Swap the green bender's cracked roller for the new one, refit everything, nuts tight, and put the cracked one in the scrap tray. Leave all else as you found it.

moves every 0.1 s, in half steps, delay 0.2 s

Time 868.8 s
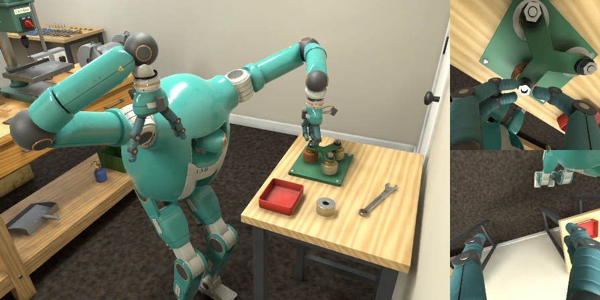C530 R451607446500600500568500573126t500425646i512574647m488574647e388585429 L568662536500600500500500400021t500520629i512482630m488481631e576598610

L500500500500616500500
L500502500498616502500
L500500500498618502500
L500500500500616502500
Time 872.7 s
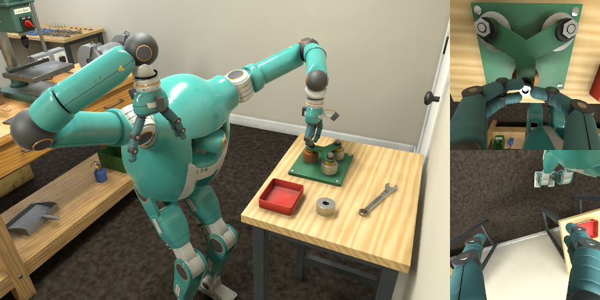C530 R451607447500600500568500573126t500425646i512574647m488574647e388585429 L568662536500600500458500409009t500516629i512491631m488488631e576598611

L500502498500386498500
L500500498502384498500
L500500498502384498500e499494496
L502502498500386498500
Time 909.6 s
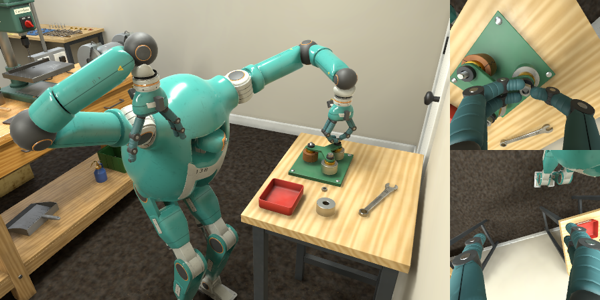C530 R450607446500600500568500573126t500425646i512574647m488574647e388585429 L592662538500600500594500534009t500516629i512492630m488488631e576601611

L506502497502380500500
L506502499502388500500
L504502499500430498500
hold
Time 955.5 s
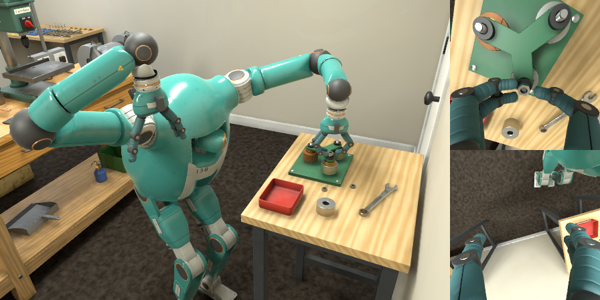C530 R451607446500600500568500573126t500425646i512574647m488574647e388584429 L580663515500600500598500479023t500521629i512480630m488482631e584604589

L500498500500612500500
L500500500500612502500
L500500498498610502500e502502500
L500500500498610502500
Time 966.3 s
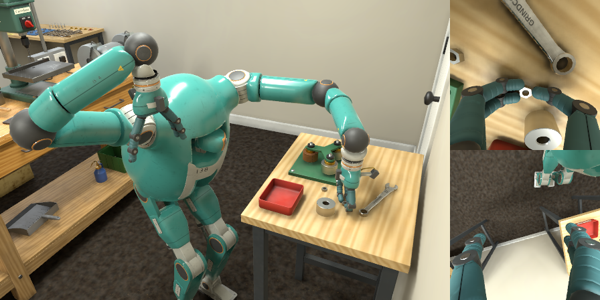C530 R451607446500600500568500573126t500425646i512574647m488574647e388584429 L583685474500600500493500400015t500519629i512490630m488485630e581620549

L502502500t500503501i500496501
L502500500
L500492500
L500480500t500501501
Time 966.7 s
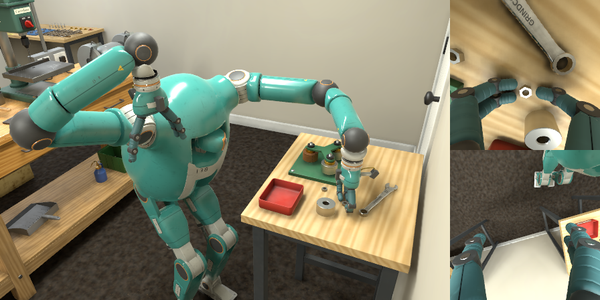C530 R451607446500600500568500573126t500425646i512574647m488574647e388584429 L583684474500600500493500400027t500525629i512481630m488480630e581620549

L500474500t500497500
L500476500t500495500
L500486500
L500494498
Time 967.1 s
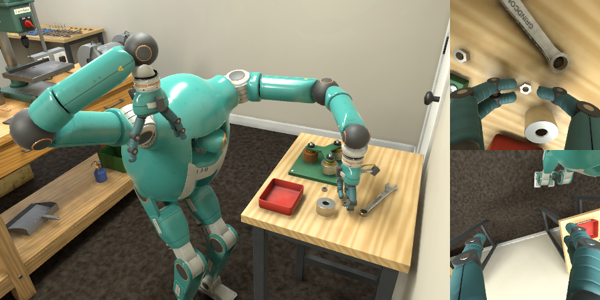C530 R451607446500600500568500573126t500425646i512574647m488574647e388584429 L583681474500600500493500400028t500526630i512480631m488480630e581618549

hold
hold
L498486502500502500500t500504500i500495500m500495500
L499472506500506500500t500512500i500487501m500487501
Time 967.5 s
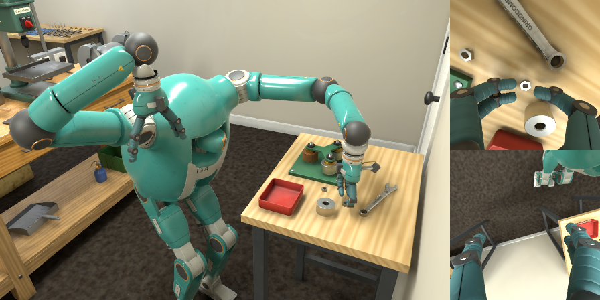C530 R451607446500600500568500573126t500425646i512574647m488574647e388584429 L583679473500600500493500400024t500521630i512480631m488480630e581617549

L498466519500518500500t500515507i500479513m500479513
L495468536500534502500t500523515i500475516m500475516
L493468550500550502500t500526514i500474512m500474512
L494466562500560502500t500524508i500485504m500484504
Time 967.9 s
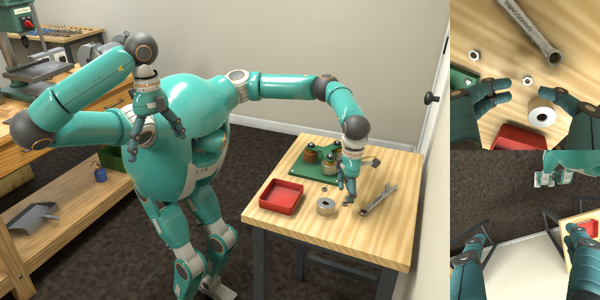C530 R451607446500600500568500573126t500425646i512574647m488574647e388584429 L583674475500600500487500401045t500531631i512469635m488469634e581615551

L493464567500566502500i500489501m500488501
L491464569500568502500
L491464569500568502500
L491466569500568502500i500498500m500499500e502474565
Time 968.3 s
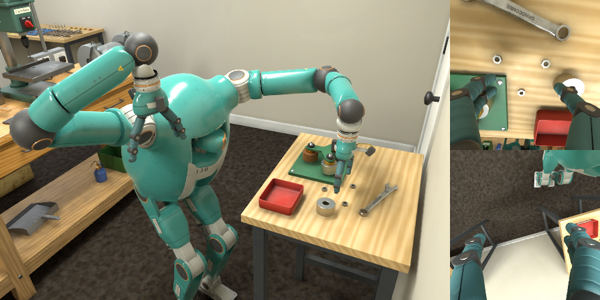C530 R451607446500600500568500573126t500425646i512574647m488574647e388584429 L581667488500600500447500415098t500559646i512444646m488444646e584611563

L491472569500570500500e500480563
L489478569500570502500e497484570
L489482571500570502500e495490568
L491484571500572502500e491490571
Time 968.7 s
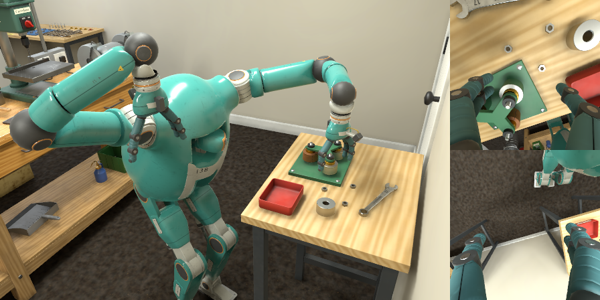C530 R451607446500600500568500573126t500425646i512574647m488574647e388585429 L579660503501600499412500453103t500561645i512440647m488440646e585607578

L490492573502572502500
L491488569500570502500
L492492563500564502500
L494494552500554502500
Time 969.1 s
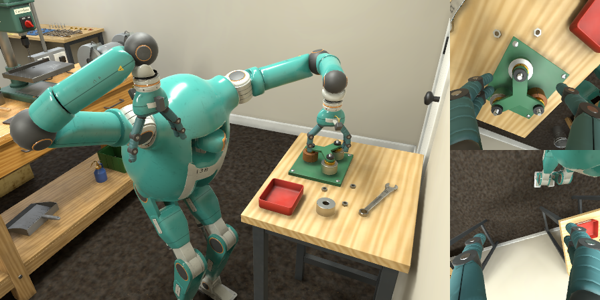C530 R451607446500600500568500573126t500425646i512574647m488574647e388585429 L577656519500600500400500505104t500561645i512440647m488440646e583604594

L495502538500540502500
L497510525500526500500
L498508513500512500500
hold
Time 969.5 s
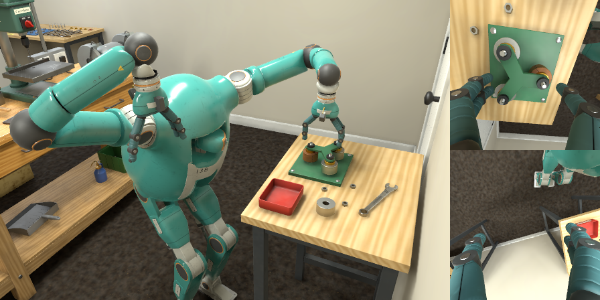C530 R451607446500600500568500573126t500425646i512574647m488574647e388585429 L576655530500600500410500544104t500561645i512440647m488440646e579603605

hold
hold
hold
L500512500
L500524500
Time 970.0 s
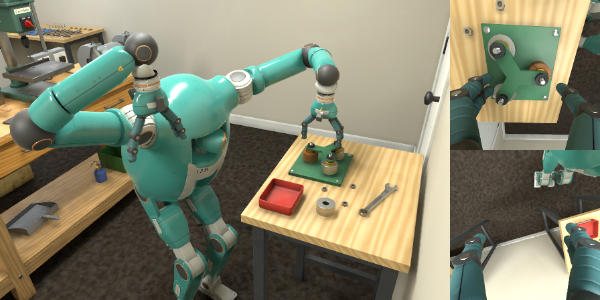C530 R451607446500600500568500573126t500425646i512574647m488574647e388585429 L575656532500600500413500549104t500561645i512440647m488440646e579603607

L500532500
L500534500
L500526500
L500516500
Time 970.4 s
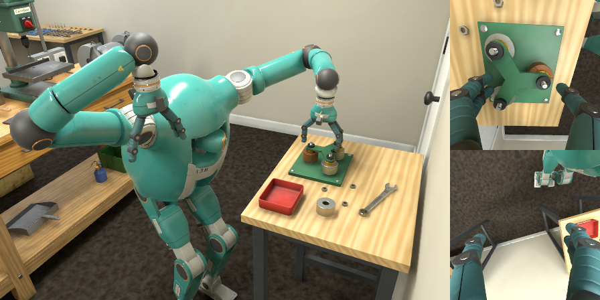C530 R451607446500600500568500573126t500425646i512574647m488574647e388585429 L575661532500600500413500549104t500561645i512440647m488440646e579604607

L500508500
hold
hold
hold
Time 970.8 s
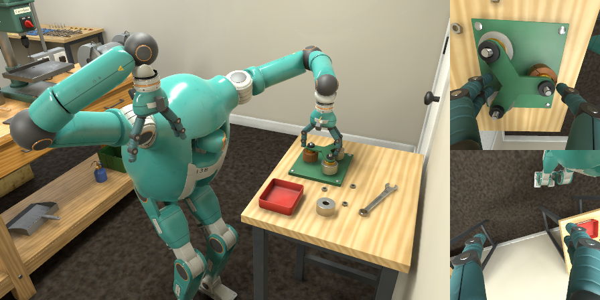C530 R451607446500600500568500573126t500425646i512574647m488574647e388585429 L575665532500600500413500549104t500561645i512440647m488440646e579605607

Lt500491500i500508500m500509500
Lt500487500i500511500m500512500
Li500511500m500512500
Lt500501500i500499500m500500501
Lt500493501i500505501m500506501
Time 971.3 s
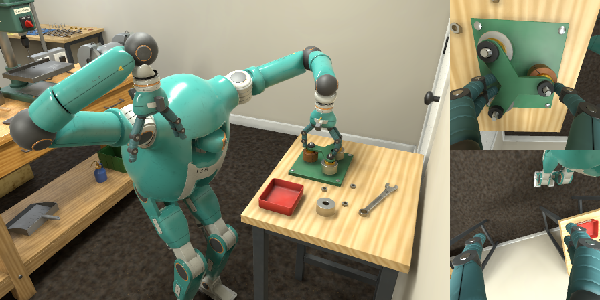C530 R451607446500600500568500573126t500425646i512574647m488574647e388585429 L575665532500600500413500549091t500555645i512447647m488447646e579605607

Lt500483501i500512501m500513501
Lt500477500i500516500m500517500
hold
Lt500475498i500518499m500520499
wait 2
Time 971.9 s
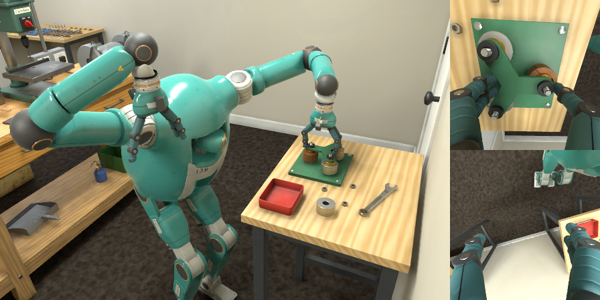C530 R451607446500600500568500573126t500425646i512574647m488574647e388585429 L575665532500600500413500549088t500554646i512449647m488449647e579605607

hold
L500490498
L500480498
L500472500
L500468500
L500466498
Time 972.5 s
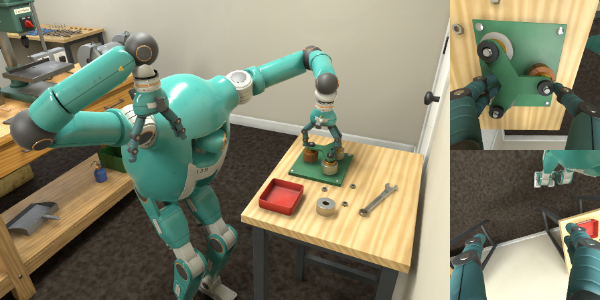C530 R451607446499600500568500573126t500425646i512574647m488574647e388585429 L575663532499600500413500549088t500554646i512449647m488449647e579605607

L500462498
L500466492e500488492
L501476482e505490483
L501490465
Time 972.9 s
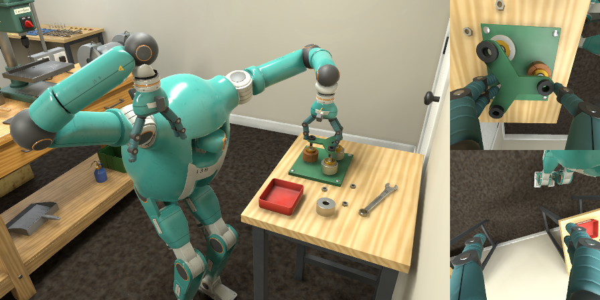C530 R451607446500600500568500573126t500425646i512574647m488574647e388585429 L575656532500600500413500549088t500554645i512449647m488449647e579603607

L505500450
L507504429
L506504415
L505512411
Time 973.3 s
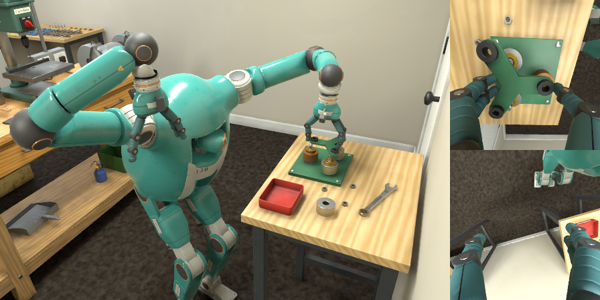C530 R451607446499600500568500573126t500425646i512574647m488574647e388584429 L576654523500600500413500548088t500554645i512449647m488449647e581603599

L506522415500500500500
L506542424
L505560432
L505564440500500498500e499528443
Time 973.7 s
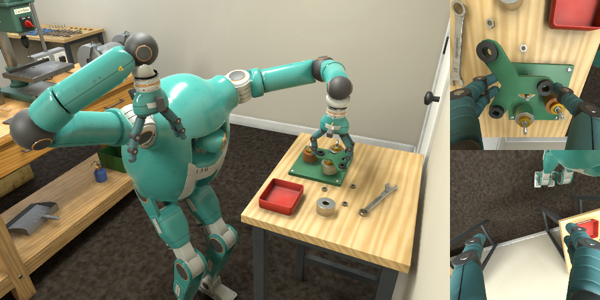C530 R451607446499600500568500573126t500425646i512574647m488574647e388584429 L577659504499600501413499549088t500554645i512449647m488449647e585608580

L505556450e497522454
L502544467
L501532484
L499516496
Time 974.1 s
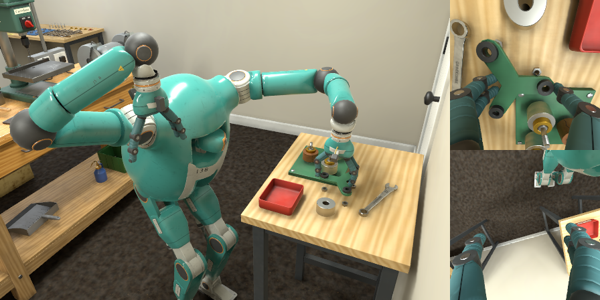C530 R451607446499600500568500573126t500425646i512574647m488574647e388584429 L578672492499600501413498549088t500554645i512449647m488449647e585614567

L500502500
hold
hold
hold
L500504500500502500500
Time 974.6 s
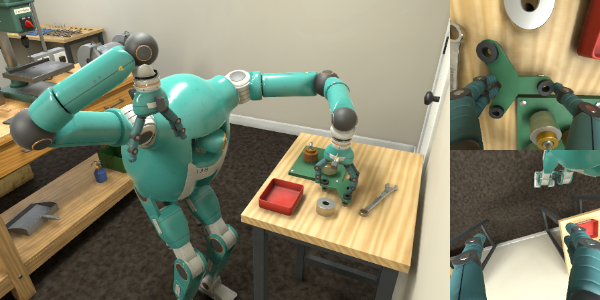C530 R451607446500600500568500573126t500425646i512574647m488574647e388584429 L578676491499600501413499549088t500554645i512449647m488449647e585617565

L500512500
L500514500
L500510500500500500500
hold
L498500500
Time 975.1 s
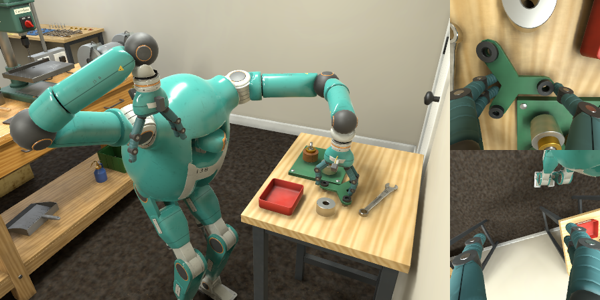C530 R451607446499600500568500573126t500425646i512574647m488574647e388584429 L578678491499600501413498549088t500554645i512449647m488449647e585618565

hold
hold
L500502502t500482500i500514500m500514500
Lt500494500i500505500m500505500
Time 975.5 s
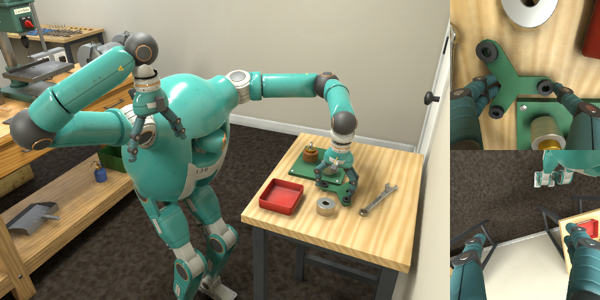C530 R451607446500600500568500573126t500425646i512574647m488574647e388584429 L578679491499600501413499549088t500554645i512448647m488449647e585619565

Lt500501500i500499500m500499500
Lt500502500i500498500m500498500
Lt500503500i500497500m500497500
Lt500504500i500496500m500496500
Lt500505500i500494500m500493500
Lt500503500i500496500m500496500
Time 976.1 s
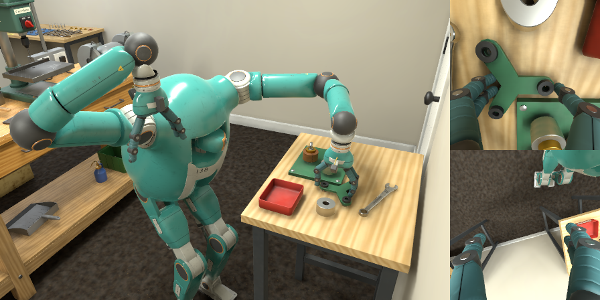C530 R451607446500600500568500573126t500425646i512574647m488574647e388585429 L578679491499600501413499549093t500557645i512446647m488446647e585619565

hold
hold
L500498498
L500488498
L500476500
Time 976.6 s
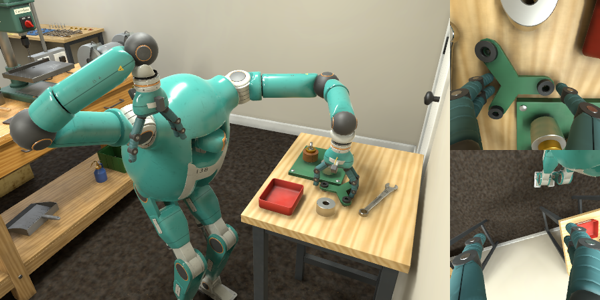C530 R451607446500600500568500573126t500425646i512574647m488574647e388585429 L578679491499600501413498549102t500560645i512441647m488441647e585619565

L500472500
L500474500
L500484500
hold
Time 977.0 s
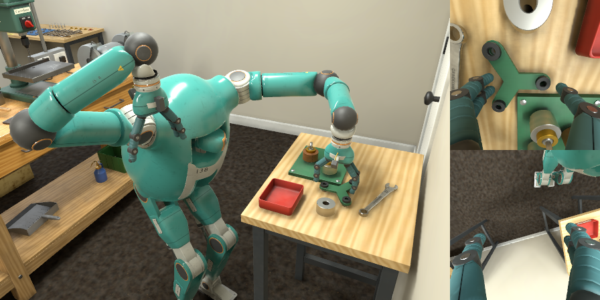C530 R451607446500600500568500573126t500425646i512574647m488574647e388584429 L578674491499600501413499549102t500560645i512441647m488441647e585617565

hold
L500486502t500493500i500504500m500503500
L498470509t500485500i500511500m500511500
L493462528i500512500m500511500
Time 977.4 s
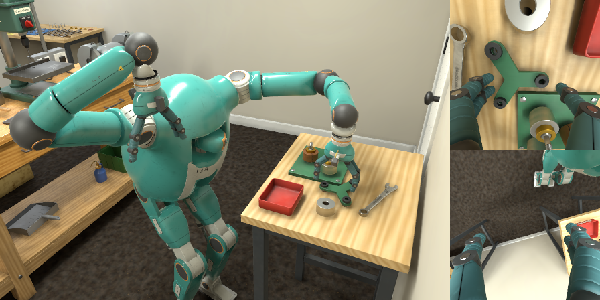C530 R451607446500600500568500573126t500425646i512574647m488574647e388584429 L578673491499600501413498549102t500560645i512441647m488441647e585616565

L489460549t500492500i500512499m500511500
L485456570i500512493m500511494
L481454583t500498500i500512488m500511490
L481456583500500500500t500496496i500512486m500513485
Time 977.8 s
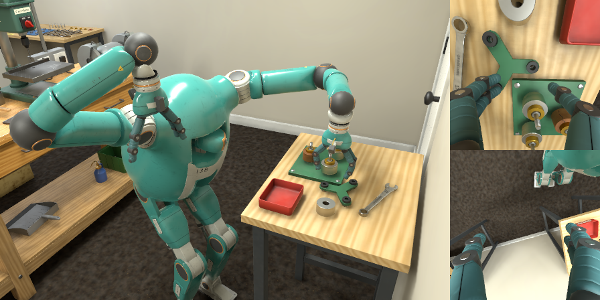C530 R451607446500600500568500573126t500425646i512574647m488574647e388585429 L577664498499600501413499549075t500547646i512455646m488453647e585612571

L482462575t500493492i500503494m500507491
L486474564t500491488i500503494m500504493
L488486555500500500500t500489489i500499500m500499500
L487494558t500492498i500503498m500502499e483480560
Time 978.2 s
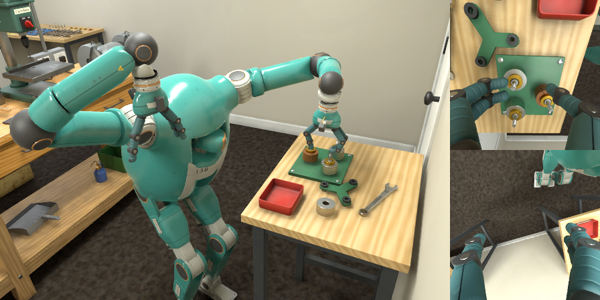C530 R451607446500600500568500573126t500425646i512574647m488574647e388585429 L573655516500600500413500549056t500541640i512467633m488468633e584607587

L485500562t500503503i500502499m500501499
L488510555t500502499
L490518543t500499494m500501499
L492522534500500500500t500496496i500502499m500502499
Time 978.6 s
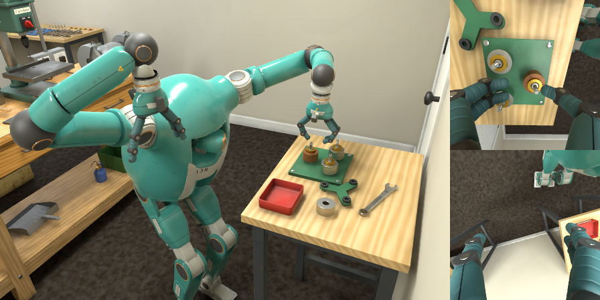C530 R451607446500600500568500573126t500425646i512574647m488574647e388585429 L570655529500600500413500549048t500535636i512469631m488469631e581603601

L495522527t500494499i500505498m500506498
L497514517t500501500i500501500m500501500
Lt500500498i500498500m500498500
Li500497501m500497501
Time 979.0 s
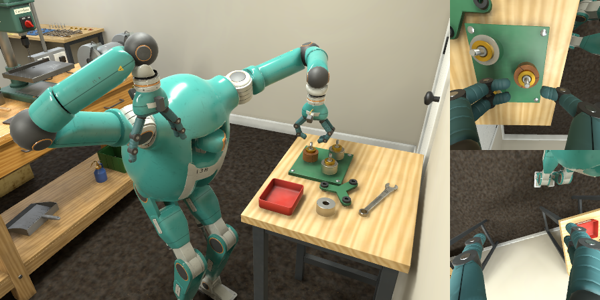C530 R451607446500600500568500573126t500425646i512574647m488574647e388585429 L568659536500600500413500549041t500530631i512472630m488472630e577602610

L500500500
L500502500
L500514500
L498530500
L498542500
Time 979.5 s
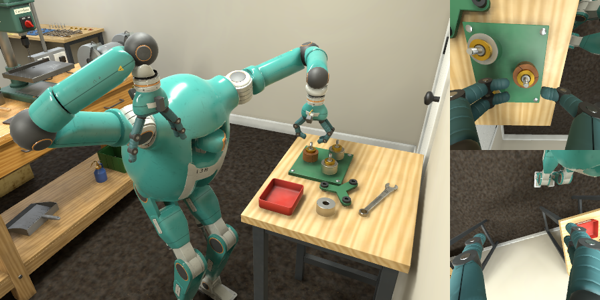C530 R451607446500600500568500573126t500425646i512574647m488574647e388585429 L568660536500600500413500549044t500531629i512470631m488470631e577602610

L500546500
L502538500
L500524500
L500510500
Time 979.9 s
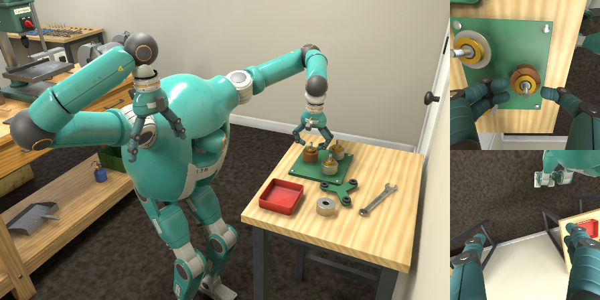C530 R451607446500600500568500573126t500425646i512574647m488574647e388585429 L568668536500600500413500549044t500531629i512470631m488470631e578605610

hold
hold
Lt500494500i500504500m500504500
Lt500488500i500512500m500512500
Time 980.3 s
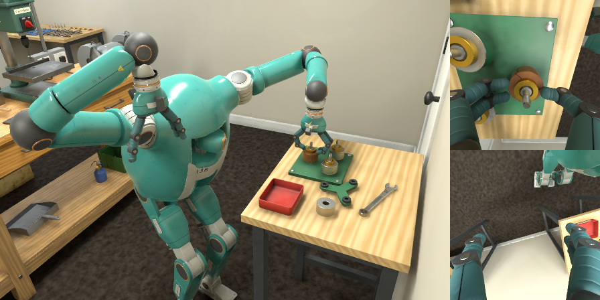C530 R451607446500600500568500573126t500425646i512574647m488574647e388585429 L568671536500600500413500549044t500531629i512470631m488470631e578606610

Lt500497499i500502499m500502499
Lt500497498i500502498m500502498
Lt500495497i500501498m500501498
Lt500493497i500504498m500504498
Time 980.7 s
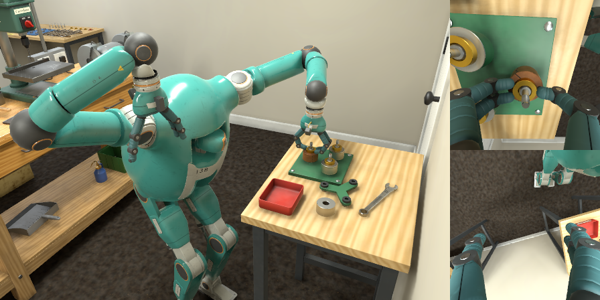C530 R451607446500600500568500573126t500425646i512574647m488574647e388585429 L568671536500600500413500550033t500526629i512476630m488476630e578606610

Lt500491497i500505499m500505499
Lt500491497i500505499m500505499
Li500505499
Lm500505499
Lt500491497
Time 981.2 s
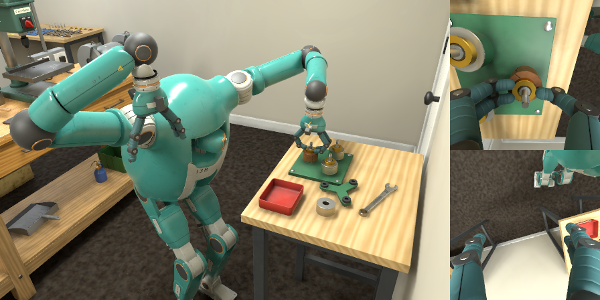C530 R451607446500600500568500573126t500425646i512574647m488574647e388585429 L568671536500600500413500550028t500523629i512478629m488478629e578606610

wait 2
L504492497
L504482497
L502468498
L502458498
L503450495t500490495i500507498m500506498
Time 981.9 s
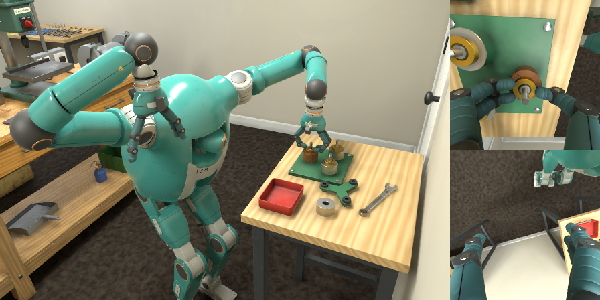C530 R451607446500600500568500573126t500425646i512574647m488574647e388585429 L568669536500600500413500550028t500523630i512478629m488479629e578605610

L505452493m500507498
L513468475
L524486455e520506453
L536496432e526510432
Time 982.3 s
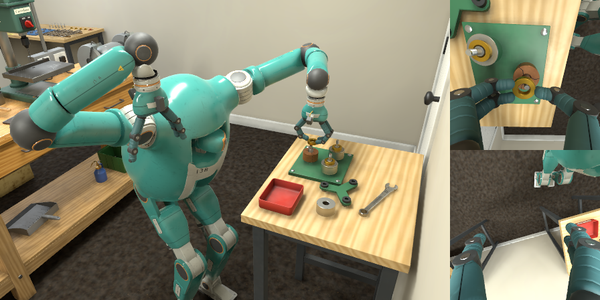C530 R451607446500600500568500573126t500425646i512574647m488574647e388585429 L569659535500600500413500549028t500522630i512477630m488478630e578603610

L544500420e525514420
L537504430
L527502450
L515506475
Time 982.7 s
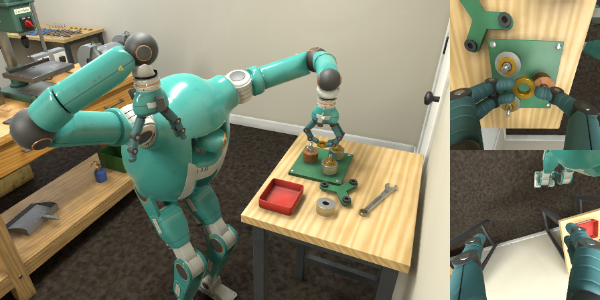C530 R451607446499600500568500573126t500425646i512574647m488574647e388584429 L576657522500600500413500549028t500522630i512477630m488478630e583605596

L506510491
L502508498
hold
hold
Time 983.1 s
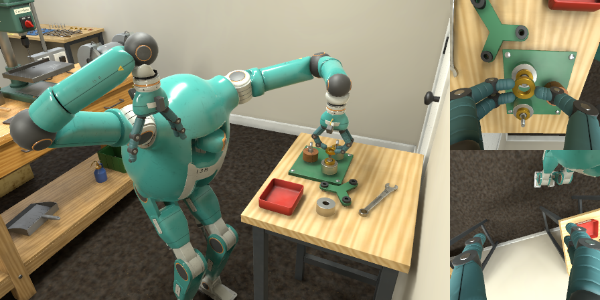C530 R451607446500600500568500573126t500425646i512574647m488574647e388585429 L580659515500600500413500549027t500522630i512477630m488478631e584607589

hold
L501510506
L502524508
L501534506
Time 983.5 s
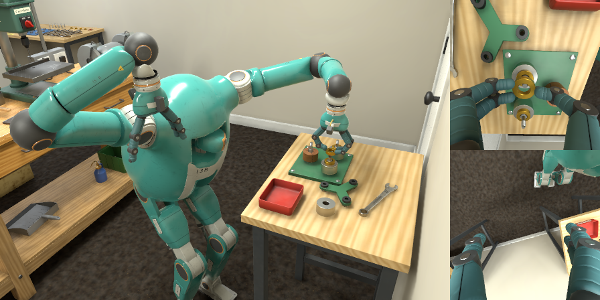C530 R451607446500600500568500573126t500425646i512574647m488574647e388585429 L580659514500600500413500549027t500522630i512477630m488478631e584607589

L500536502
L500528500
L498520500
hold
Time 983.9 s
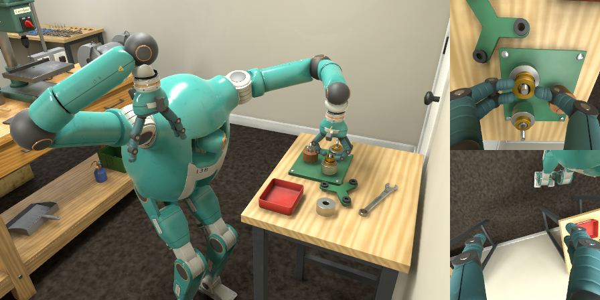C530 R451607446500600500568500573126t500425646i512574647m488574647e388585429 L580666516500600500413500549028t500522630i512477630m488478631e585610591

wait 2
Lt500493499i500506499m500506499
Lt500504510i500495510m500494510
Lt500527519i500473518m500472518
L502510502t500545517i500454515m500454515
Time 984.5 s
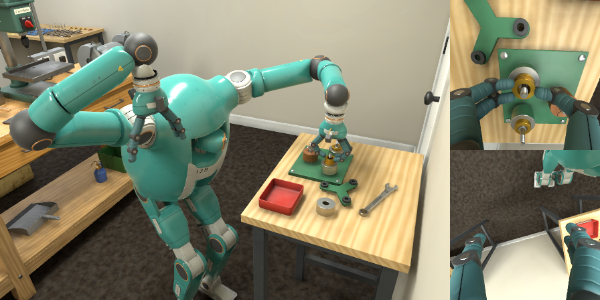C530 R451607446500600500568500573126t500425646i512574647m488574647e388585429 L580667515500600499413501549028t500522629i512477630m488478631e585610591

Lt500545507i500457506m500457506
Lm500473499
Lt500514497i500489498
hold
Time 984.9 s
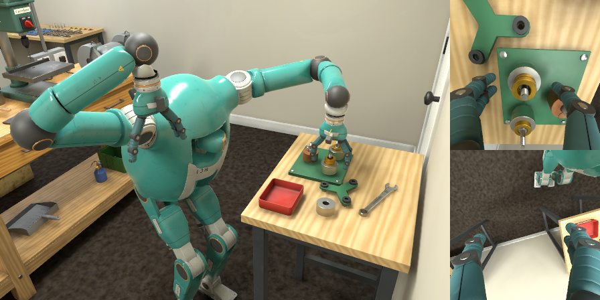C530 R451607446499600500568500573126t500425646i512574647m488574647e388585429 L580668516500600500413500549107t500561648i512437648m488437649e585611591

Lt500503499
L500492500t500492500i500509500m500508500
L500478500t500488500i500512500m500512500
L495460507t500489500i500511500m500511500
